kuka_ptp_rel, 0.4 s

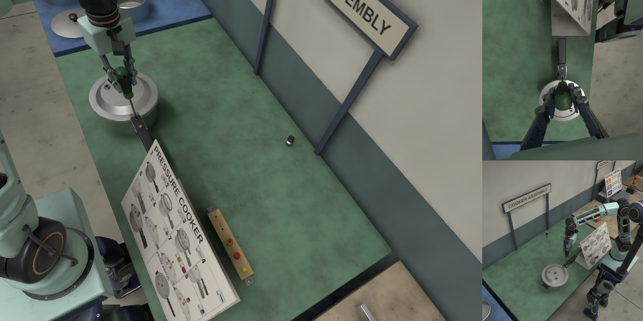R joints -47 14 3 101 0 65 126, 316 346 1165, -1 0 -100, -97 -25 0, 30. Torso joints 443. Base. Camera 246 -271 1767, 32 39 -86, 86 -49 10

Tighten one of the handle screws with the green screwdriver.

PTP_REL {A1 2.05, A2 -0.18, A3 2.37, A4 -0.84, A5 -0.49, A6 1.16, A7 -17.50}
GRIP(21.0)
